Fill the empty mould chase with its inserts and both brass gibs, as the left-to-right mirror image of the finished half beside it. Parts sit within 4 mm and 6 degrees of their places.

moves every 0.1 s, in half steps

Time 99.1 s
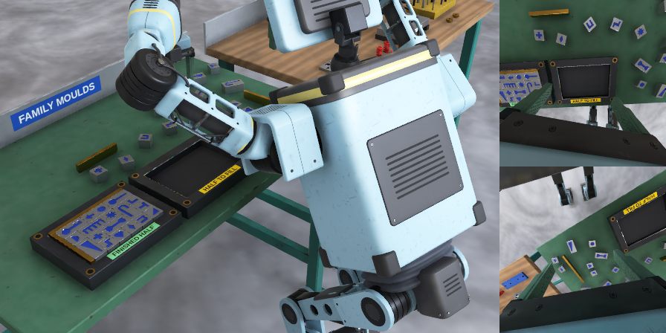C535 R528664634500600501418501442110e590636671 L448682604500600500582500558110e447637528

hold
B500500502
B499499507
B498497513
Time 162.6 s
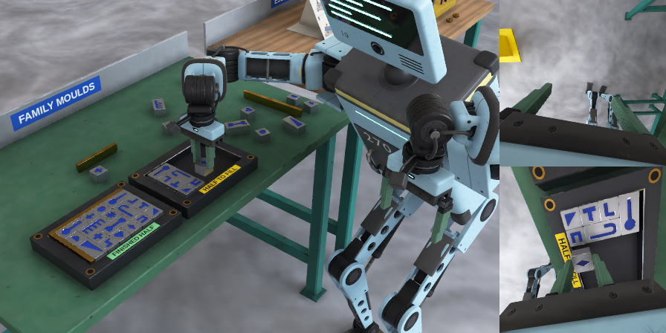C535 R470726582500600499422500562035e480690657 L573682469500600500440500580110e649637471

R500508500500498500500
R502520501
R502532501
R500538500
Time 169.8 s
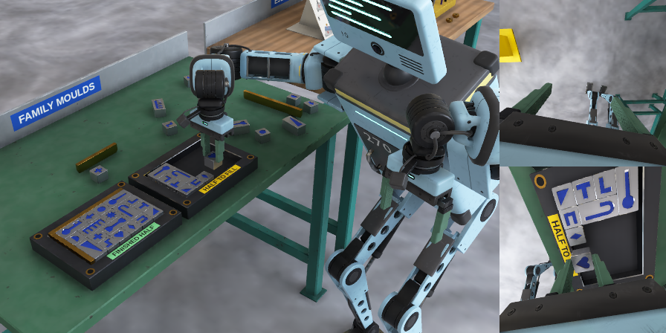C535 R475726589500600500422500562035e482692664 L573682469500600500440500580110e649637471

R500498496
hold
hold
R501508503
R501520503
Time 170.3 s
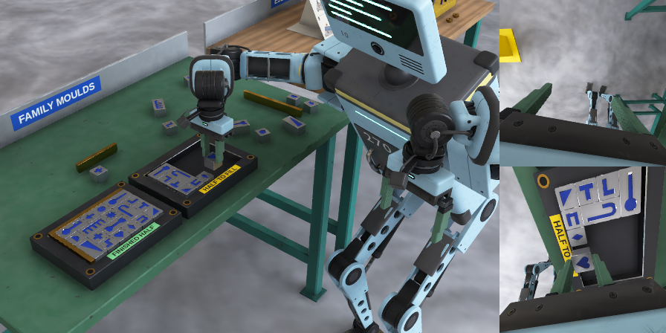C535 R475726589500600500421500562035e482693663 L573682469500600500440500580110e649637471

R499532502
R500536500
R502532496
R502522495
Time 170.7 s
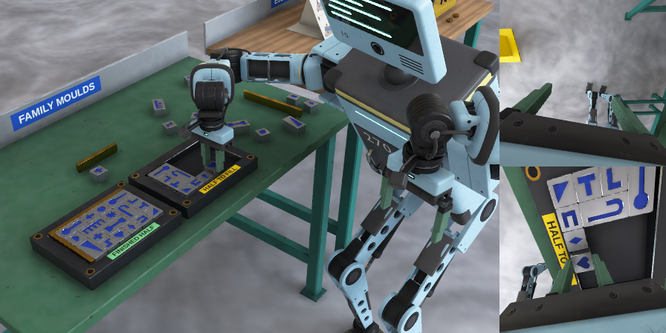C535 R475734589500600500421500562035e483696664 L573682469500600500440500580110e649637471

R501512494
R501506494
R500502496
R502502496500500500510
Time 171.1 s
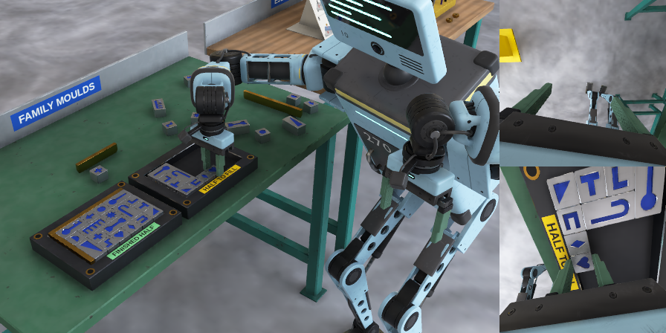C535 R475736588500600500421500562035e483697664 L573682469500600500440500580110e649637471

R501502498500500500508
hold
hold
R500498500
R500486500
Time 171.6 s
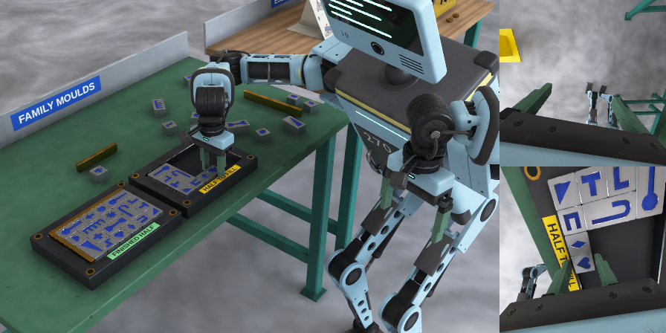C535 R476736587500600500421500562043e483697663 L573682469500600500440500580110e649637471

R500474504
R504470520500506500500
R509472539500514500505
R514480567500520500500
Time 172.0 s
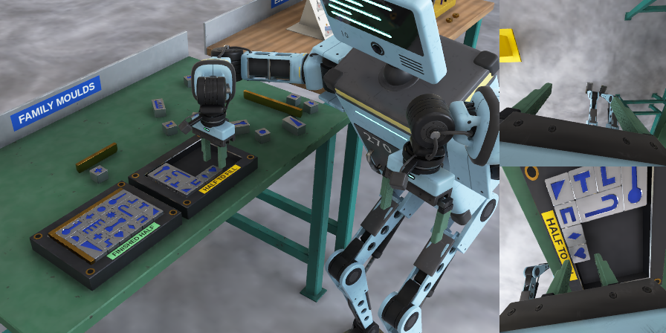C535 R476730592500600500425500566048e484694667 L573682469500600500440500580110e649637471

R518488591500524500500
R522494608500526500500
R525498616500526500500
R526502619500526500500
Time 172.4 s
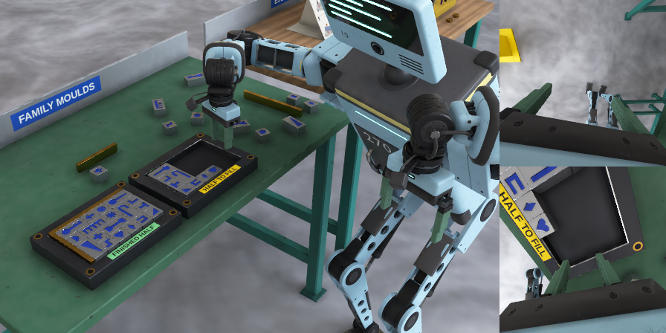C535 R480729611499600499436500577048e496690689 L573682469500600500440500580110e649637471

R527506620501526498500
R527508622501526498500e613462595
R524510618500526500500
R520510601500526500500
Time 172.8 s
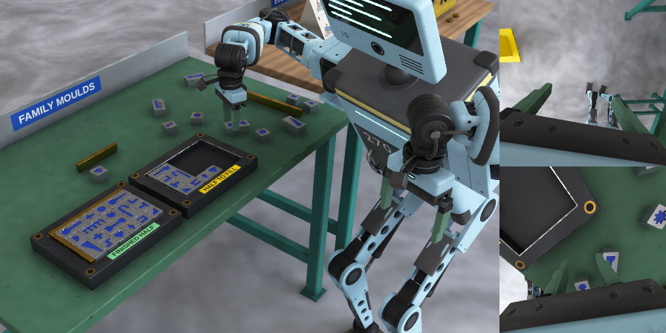C535 R487731641499600499456501590048e521681711 L573682469500600500440500580110e649637471

R518510583503524499500
R513508559503518499500
R508506536500514500500
R503504517
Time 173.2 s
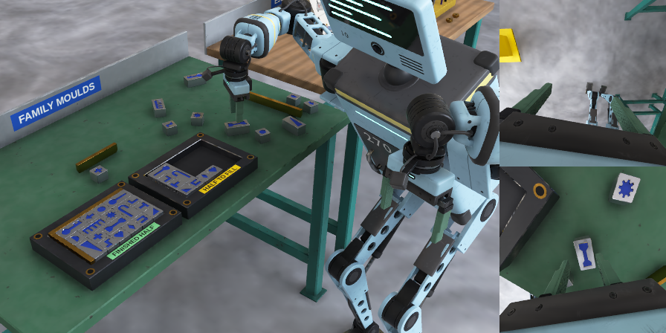C535 R490733654500600499469500595048e536677717 L573682469500600500440500580110e649637471

hold
hold
R499514502
R499528502
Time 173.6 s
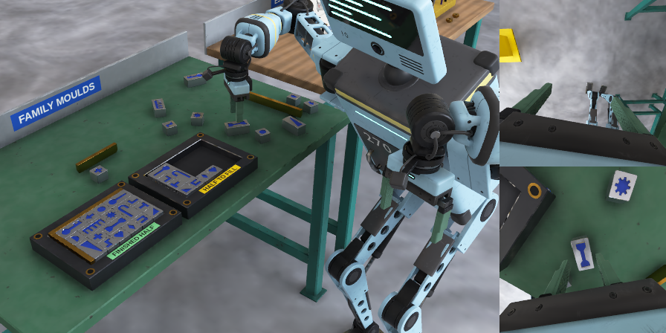C535 R490734655500600500470500595048e537677717 L573682469500600500440500580110e649637471

R500534500
R498534499
R500524500
R500510500500500500460
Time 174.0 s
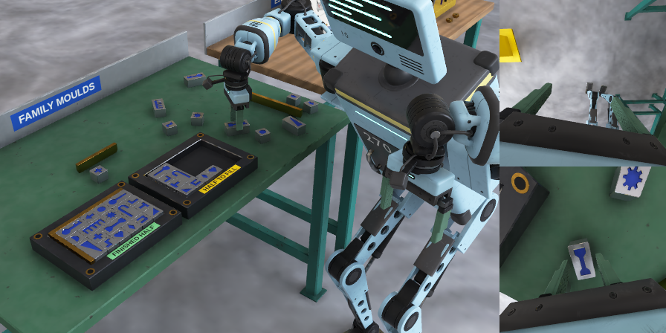C535 R490741655500600499470500595048e536676717 L573682469500600500440500580110e649637471

R500502500500500500460
R500500500500500500461
hold
R500498500
R500486500
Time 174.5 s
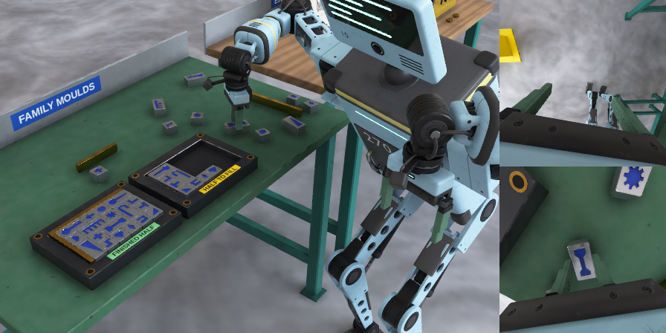C535 R490741655500600500470500595035e536676717 L573682469500600500440500580110e649637471

R498466499e502506501
R497442492500494500500e496510500
R492428479500488500500e476510494
R474434445500480500500e428518474
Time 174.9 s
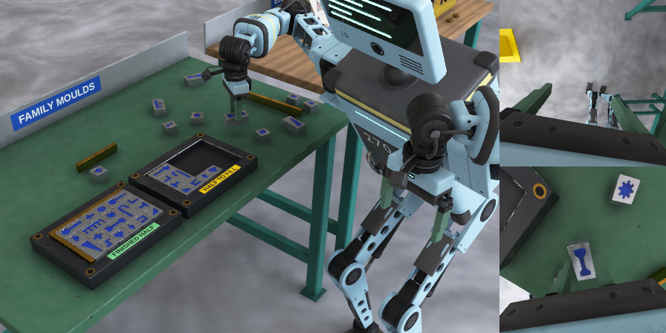C535 R489730653500600500466500594035e534678716 L573682469500600500440500580110e649637471

R460452409500476500500
R451474388500474500500
R451488384500474500500
R452494387499474502500
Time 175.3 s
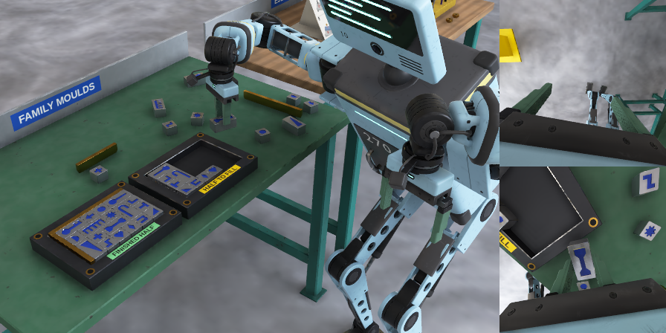C535 R479724631500600500448500586035e507685701 L573682469500600500440500580110e649637471

R452498387499474502500
R452502387500474500500e416528390
R453504389500474500500e431520390
R459504405499474502500e451514410
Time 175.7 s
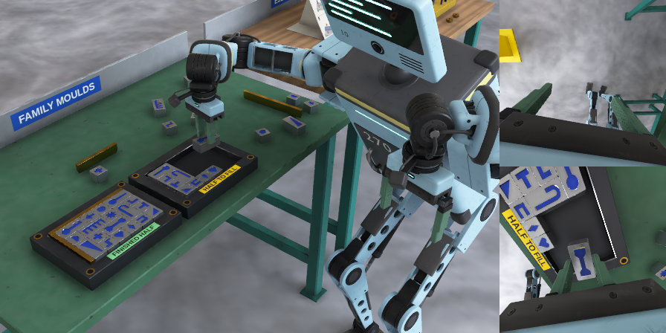C535 R469724606500600500432500574035e489692678 L573682469500600500440500580110e649637471

R466504424499476502500
R475500447499482502500
R484500467499486502500
R491498485
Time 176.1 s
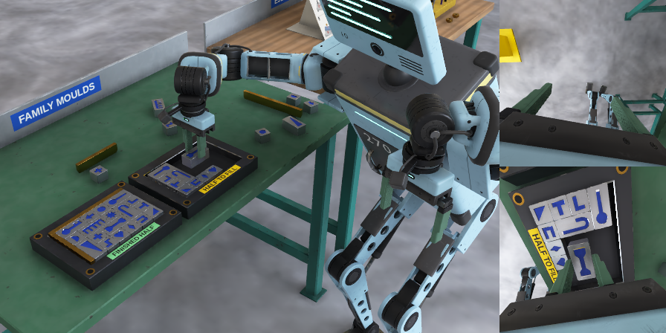C535 R463726594500600500423500564035e483694665 L573682469500600500440500580110e649637471

hold
R502496501
hold
R500498500
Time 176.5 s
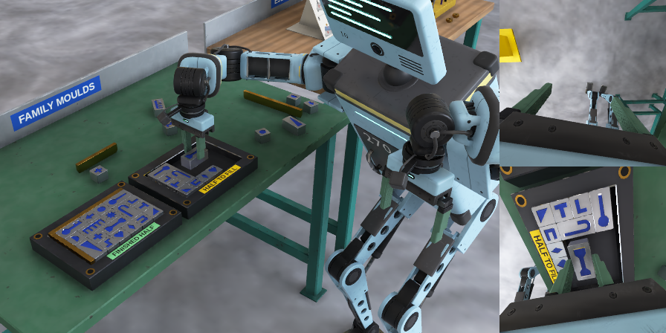C535 R463726593499600500422500562035e483694665 L573682469500600500440500580110e649637471

R502506501
R504518502
R501530503
R499534502
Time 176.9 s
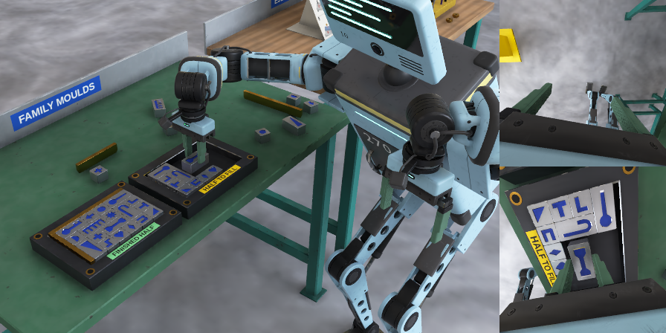C535 R463730593499600500422500562035e483695666 L573682469500600500440500580110e649637471

R498530499
R499520497
R498510495
R497504497
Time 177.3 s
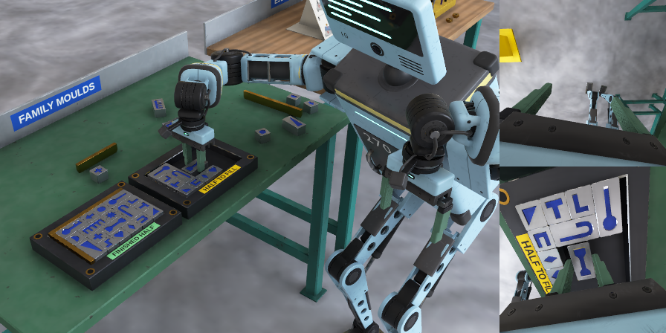C535 R462736592499600500422500562035e483697666 L573682469500600500440500580110e649637471

hold
R500502500500498500510
R500502500500498500507
R500502500500500500500
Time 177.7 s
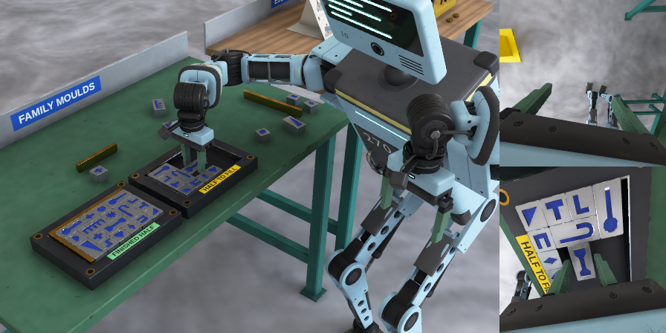C535 R462736592500600500421500562042e483697665 L573682469500600500440500580110e649637471

hold
R500500500499500497500
R502496501492500490500
R501494503484500482500
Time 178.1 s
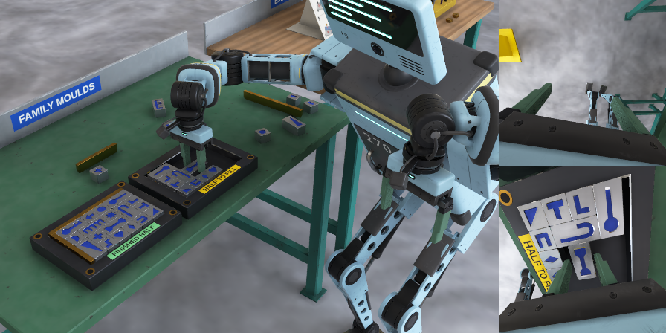C535 R462736592505600495422507562042e484697666 L573682469500600500440500580110e649637471

R499494502485500480500
R501494498488500484500
R511496490
R521498483497500497500
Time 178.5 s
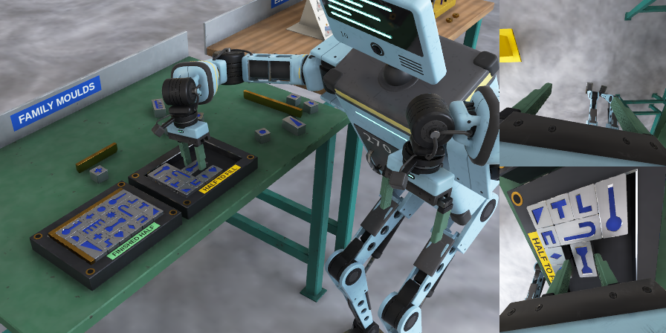C535 R463735592515598488423519561043e484698668 L573682469500600500440500580110e649637471

R522500481
R513500486500500500500
R502498495
R497494501
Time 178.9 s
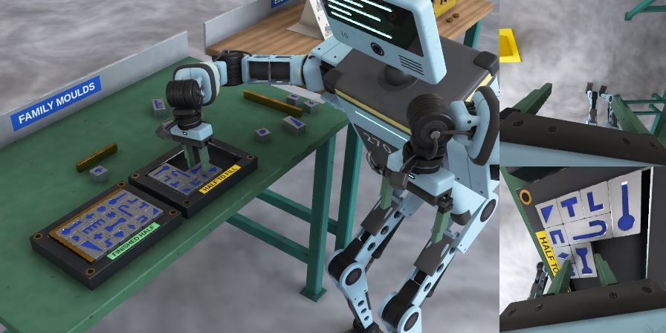C535 R466734589515598488423519561042e484698667 L573682469500600500440500580110e649637471

R497486503503500503500
R498480505504500506500
R499476517504496506500
R495474540502490505505
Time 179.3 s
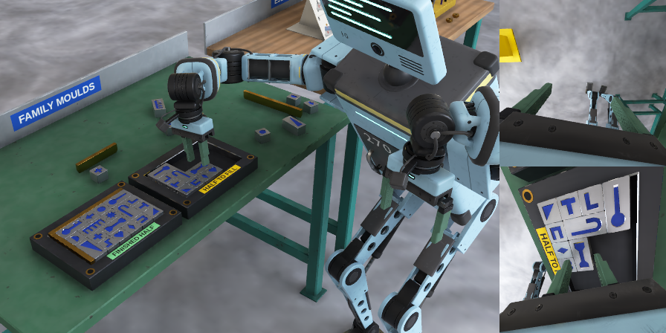C535 R465730592511599491421515559042e484697667 L573682469500600500440500580110e649637471

R494480567500484504500
R493490593500480504500
R491496608502480505500
R489500613502480505500
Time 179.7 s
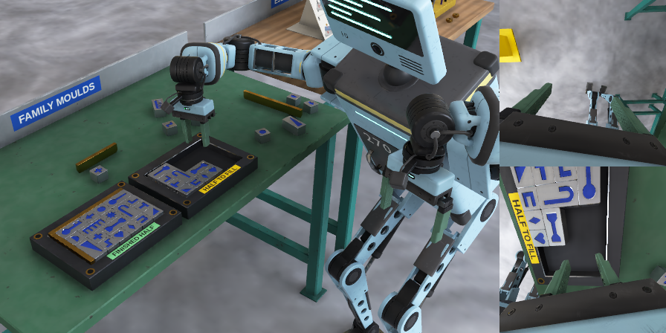C535 R463728613508599492413511547047e491693682 L573682469500600500440500580110e649637471

R490502614503480503500
R490504614502480505500
R489506613504480506500
R489508613504478506500
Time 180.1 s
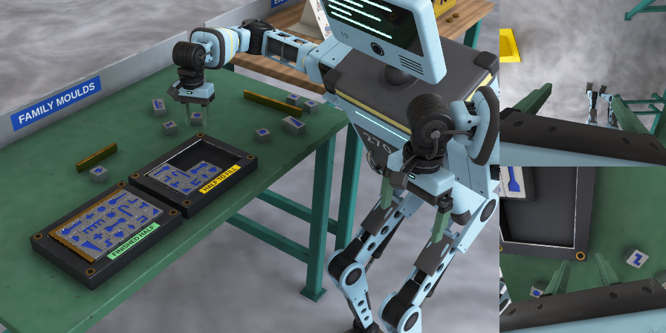C535 R461729638505600495406506533047e505687699 L573682469500600500440500580110e649637471

R490510614504478506500
R491512612505480504500e563470546
R491510599505482504500e552480535
R492510582502482505500e545486527
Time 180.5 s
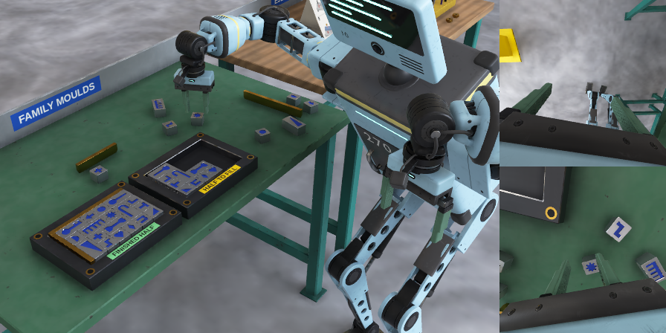C535 R459731661502600498402502519047e518681709 L573682469500600500440500580110e649637471

R493508560503484503500
R495504540504490502500
R498504519
R500502504
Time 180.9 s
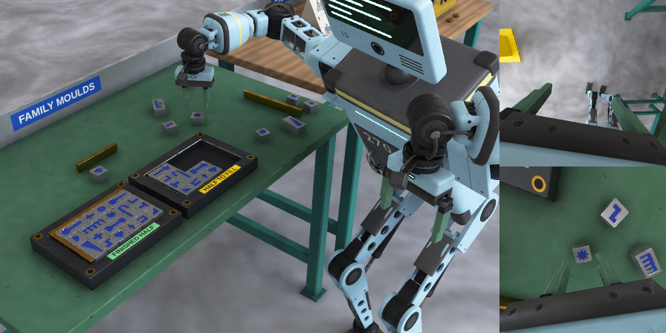C535 R458733668500600500401500512047e523679711 L573682469500600500440500580110e649637471

hold
hold
R501514498
R501528498
R500534500
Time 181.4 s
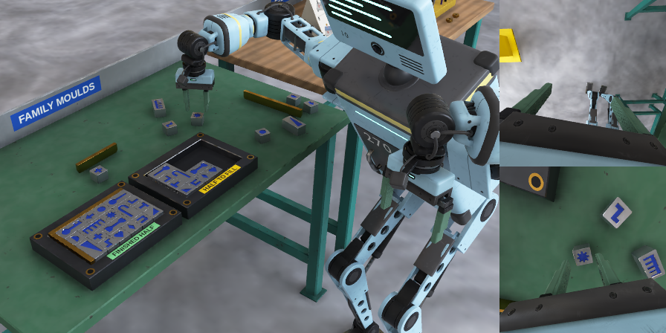C535 R459736668500600500401500512047e523679711 L573682469500600500440500580110e649637471

R500532500
R500522500
R500512500499500502460
R500504500499500502460
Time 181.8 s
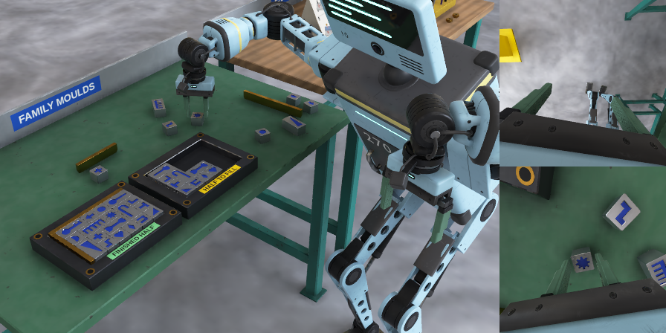C535 R458741668500600499401500512038e523679711 L573682469500600500440500580110e649637471

R500500500500500500462
hold
R500498500
R500484500
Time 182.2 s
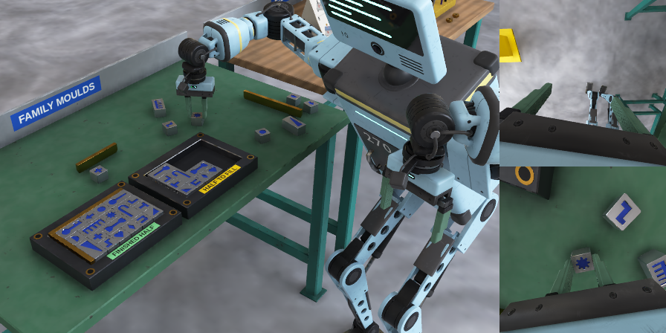C535 R458741668500600499401500512035e523679711 L573682469500600500440500580110e649637471

R501466498
R500444491500504500500
R499428478500510500500
R496438446500516500500
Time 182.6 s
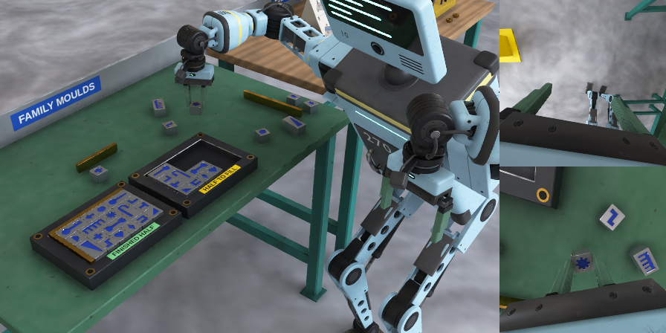C535 R458730666500600499401500516035e522679711 L573682469500600500440500580110e649637471

R494458412500518500500
R490478395500520500500
R492490391500520500500
R492496391500520500500
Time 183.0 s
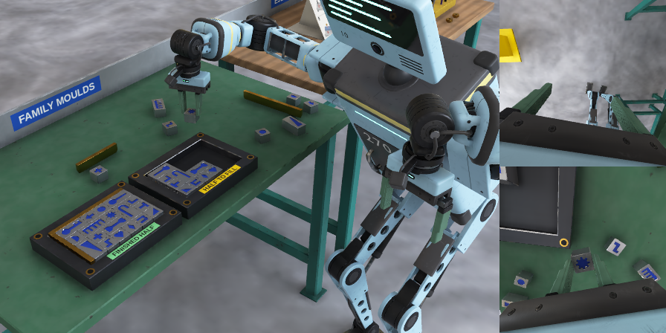C535 R457724642500600500405500532035e507685701 L573682469500600500440500580110e649637471

R491496393500520500500
R492498391500520500500e436528427
R493502389499520502500e442520424
R492502391499522502500
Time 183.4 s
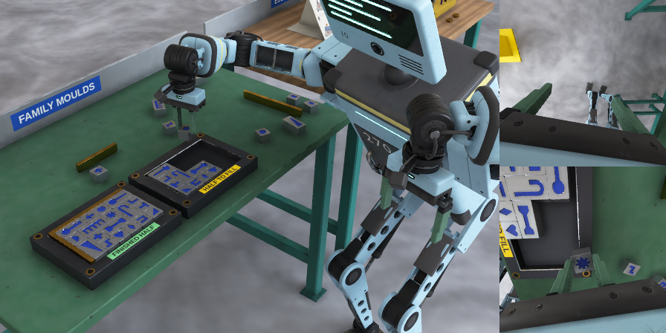C535 R455724618500600500412500547035e493691685 L573682469500600500440500580110e649637471

R493504394500520500500
R494506405500520500500
R496506421500518500500e473496438
R498504442497514501500e482486457
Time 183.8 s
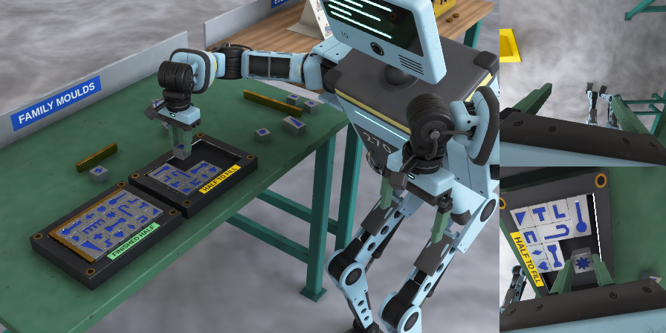C535 R453725598500600500419500559035e484694667 L573682469500600500440500580110e649637471

R497502463499510502500
R499500482
hold
R500498500498500499500
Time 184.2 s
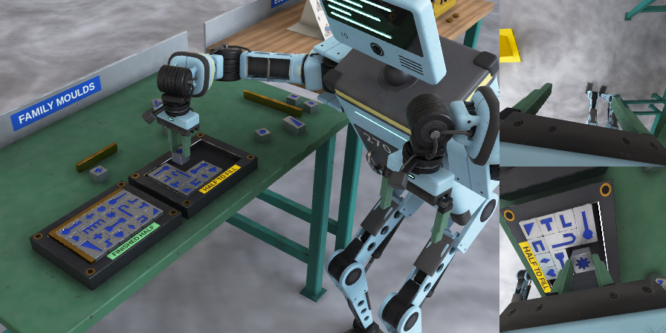C535 R453725595500600500421500562035e482693663 L573682469500600500440500580110e649637471

hold
R499500502
R500510500
R502520501
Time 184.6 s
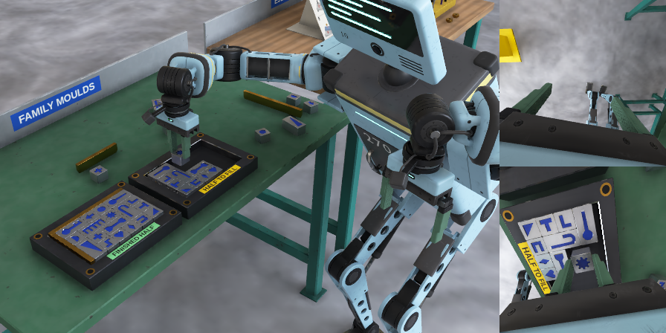C535 R453726595500600499421500562035e482693664 L573682469500600500440500580110e649637471

R501530503
R499536502
R498532499
R499522497
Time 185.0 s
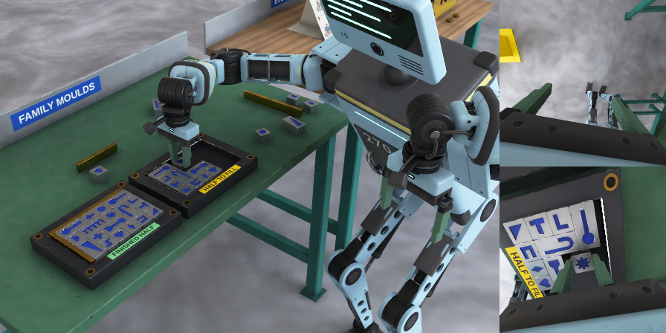C535 R453734595500600499421500562035e483696665 L573682469500600500440500580110e649637471

R498512495
R498506495
hold
R498502499500500500510
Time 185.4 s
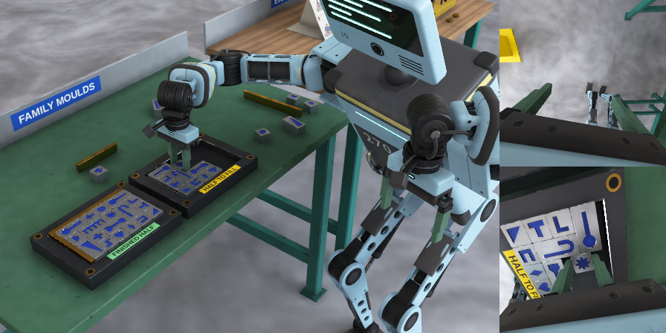C535 R453736594500600499421500562036e483697664 L573682469500600500440500580110e649637471

R500502500500500500508
hold
R500500500
R500500500498500499500
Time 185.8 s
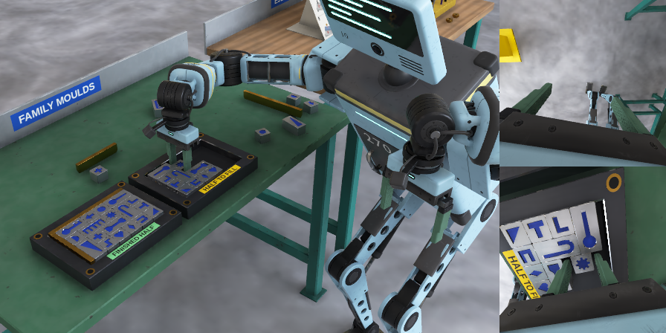C535 R452736594500600499421500562043e483697664 L573682469500600500440500580110e649637471

R500496500492500490500
R499492502485502480500
R499492502483502479500
R503496499486500483500
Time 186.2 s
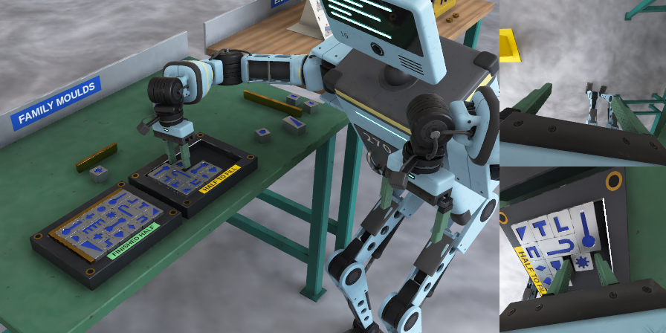C535 R452735594511599490423515562043e483697666 L573682469500600500440500580110e649637471

R513498491
R521500483
R519500482
R512498488
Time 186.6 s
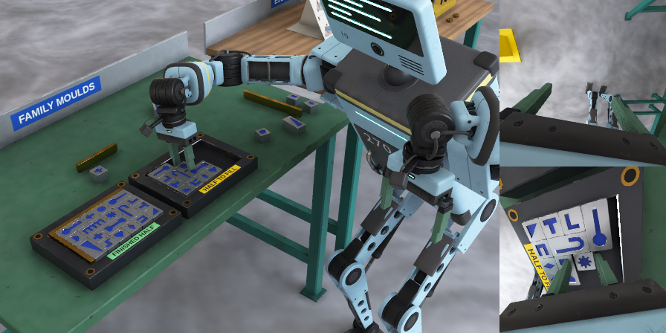C535 R456735591515598487423520561044e483698665 L573682469500600500440500580110e649637471

R503496497
R497494501
R497486503501500503500
R497480503504498506500
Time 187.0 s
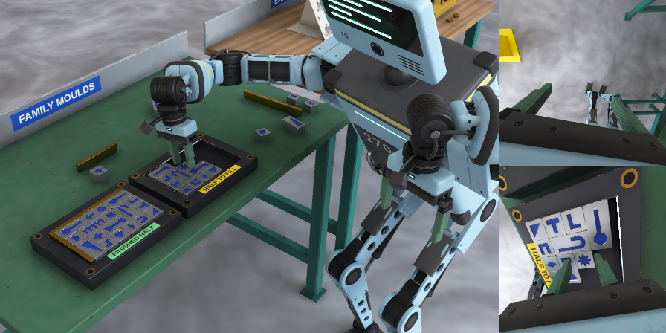C535 R456733591514598488423519561043e483697665 L573682469500600500440500580110e649637471

R494476517504488506500
R490476537500474504505
R483480567498462504500
R477488590498452505500
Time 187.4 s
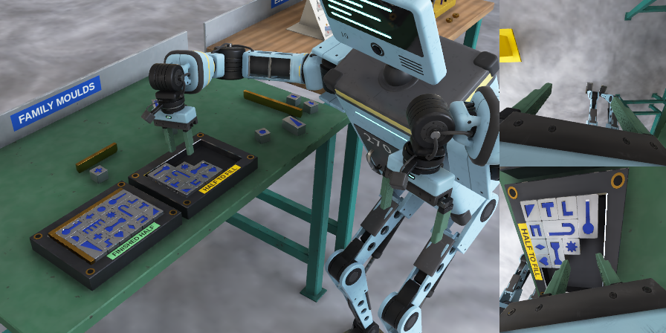C535 R453728602512599491410514542048e485695669 L573682469500600500440500580110e649637471

R471498603499448508500
R470502607499446508500
R471504608501446507500
R471508608501448507500
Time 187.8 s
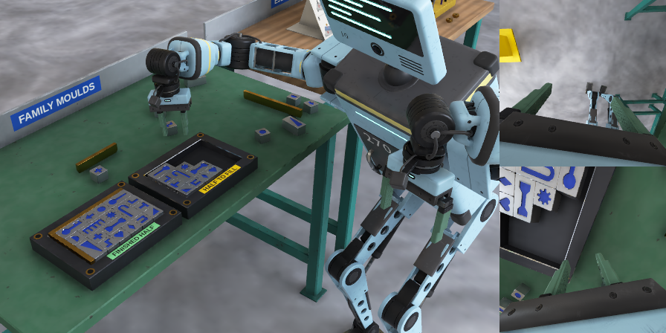C535 R446728625509599494400509503048e491693683 L573682469500600500440500580110e649637471

R470512607500448509500
R470514605502446510500
R473512593502448510500
R477512580503454508500
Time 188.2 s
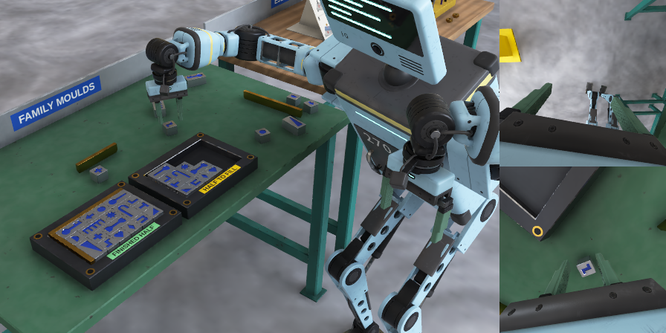C535 R441731645504600497405503469048e499690693 L573682469500600500440500580110e649637471

R483508558504462506500
R488506536502472505500
R494504517501486503500
hold
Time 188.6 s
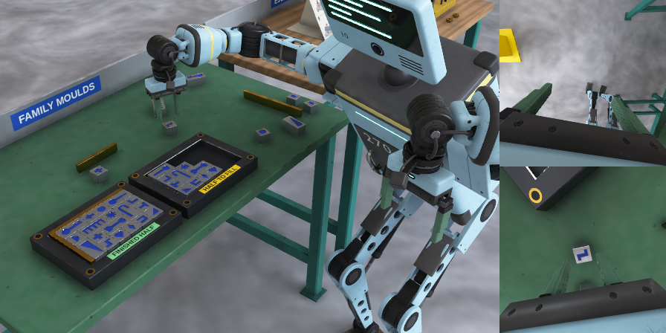C535 R438733654500600499414500449048e502689697 L573682469500600500440500580110e649637471

hold
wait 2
R501514498
R501528498
R501534498
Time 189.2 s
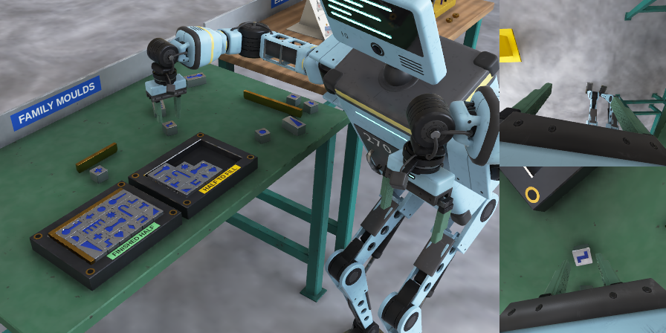C535 R438736654500600499414500449048e502689697 L573682469500600500440500580110e649637471

R501532498
R502522501
R500512500500500500460
R500504500500500500460
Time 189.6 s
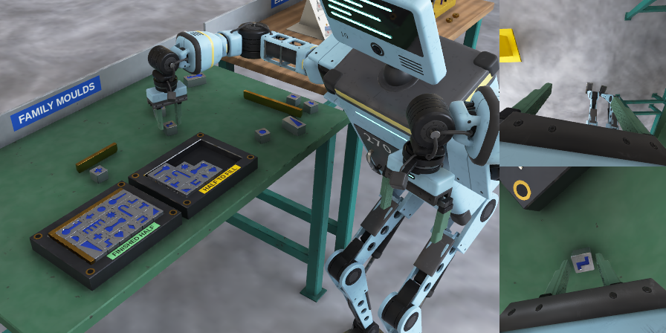C535 R438741654501600499414500450042e503689697 L573682469500600500440500580110e649637471

R500502500500500500460
R500500500499500502490
R500498500499500502490
R500484500500500500490
